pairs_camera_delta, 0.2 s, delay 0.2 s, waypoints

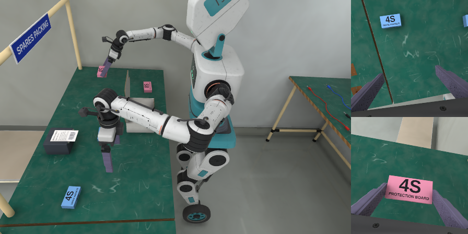R -463 -304 1453, -58 66 49, -12 -66 75, 109. L -239 144 863, -9 76 65, -1 -65 76, 128. Base. Camera 927, 10 -75 -65

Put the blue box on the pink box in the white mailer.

R: position x=+0 y=+0 z=-1 rotation rx=+0.1 ry=-0.4 rz=-0.4 grip=-2 | L: position x=+0 y=+0 z=+0 rotation rx=+0.0 ry=-0.1 rz=+0.2 | base forward=+7 left=-1 turn_left=-7.4
